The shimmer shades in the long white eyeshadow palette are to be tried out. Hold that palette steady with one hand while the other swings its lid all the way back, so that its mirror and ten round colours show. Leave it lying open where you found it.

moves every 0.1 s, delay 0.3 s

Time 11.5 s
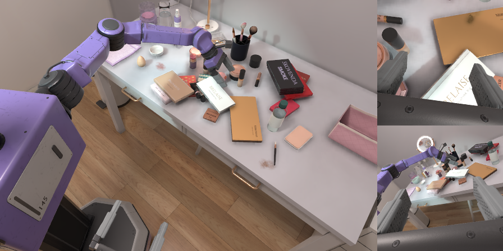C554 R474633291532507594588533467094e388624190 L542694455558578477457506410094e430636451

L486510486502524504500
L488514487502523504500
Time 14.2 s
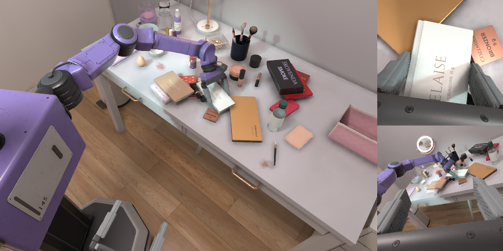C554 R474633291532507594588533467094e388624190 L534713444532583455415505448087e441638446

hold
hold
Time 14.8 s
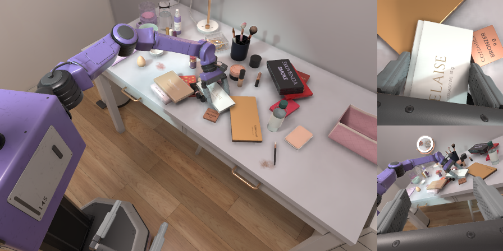C554 R474633291532507594588533467094e388624190 L534713444532583455415505448087e441638446

R513504509505499496500 L495461485498502499500
R517505511505499495500 L495459477495503499500
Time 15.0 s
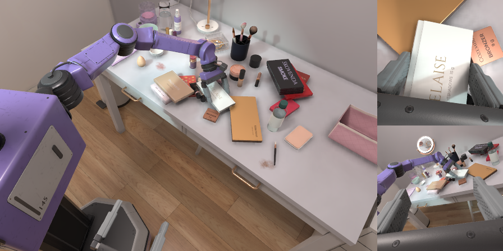C554 R475633291532506594589533467094e389623190 L534711444532583455415505448087e440637446

R519507514506499495500 L493456466493504499500
R522507516507499494500 L492453457490505499500
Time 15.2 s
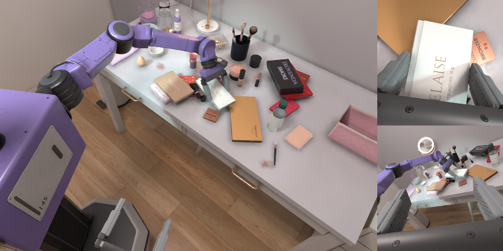C554 R476633292532505595589532469094e392622190 L533705443532583455415505448087e437636448

R524508517508499493500 L491451451488507498500
R526509518508498493500 L490450447487508498500
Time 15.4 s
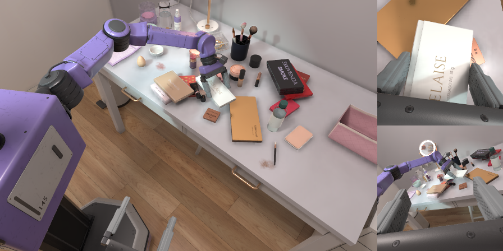C554 R479634294531501595590531470094e396621191 L532699440533582453414505449086e434635449

R526509518508498493500 L489451445485509497500
R527509519508498493500 L489453442483509497500
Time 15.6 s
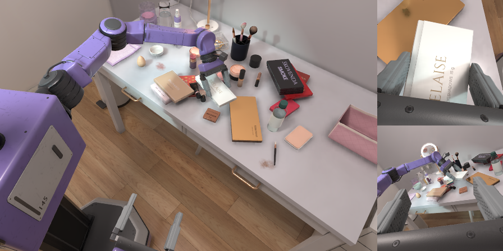C554 R483635297530497595591529472094e402621192 L531691434532580448413503451086e431634450

R526509519508499492500 L488456441481510497500
R526509519509499492500 L488458441480511497500
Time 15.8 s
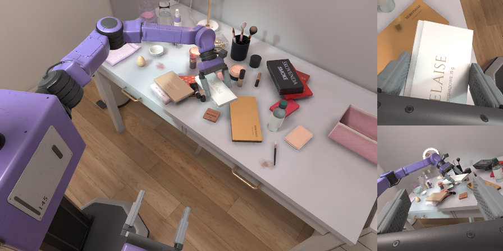C554 R487637300529491595593526474094e409622194 L530683425531575442411501454086e429634451

R526508520509499492500 L488462442480512497500
R526507521509498492500 L488465443479512496500
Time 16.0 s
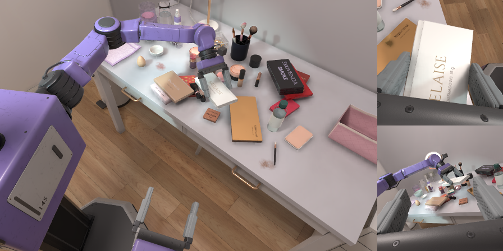C554 R491638303527486595594524477094e416624197 L528676416529570434409498458086e428634452

R525505522509498492500 L488467444479512496500
R523503522509498492500 L488469445478511496500
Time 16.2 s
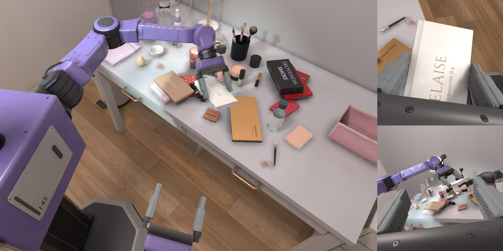C554 R495640306525480595596520479094e422627199 L526669406526561425407496464086e428634452

R520501523509498492500 L488469446478511497500
R518498524509499493500 L488469447479511497500
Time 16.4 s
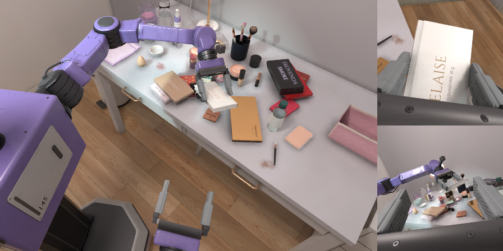C554 R500641309523474594597517481094e428630203 L524663397522552418404494471086e428634451

R514494525508499493500 L488469447479512496500
R510491525508499493500 L488470449479511496500
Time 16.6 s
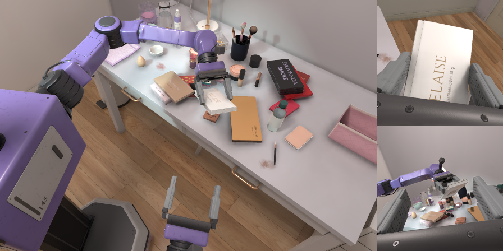C554 R504642313520469593598513483094e434633208 L522658388517542411403493478086e430633451

R506488523507498494500 L488470450479511496500
R503487520506499495500 L488471451480511497500e522507490
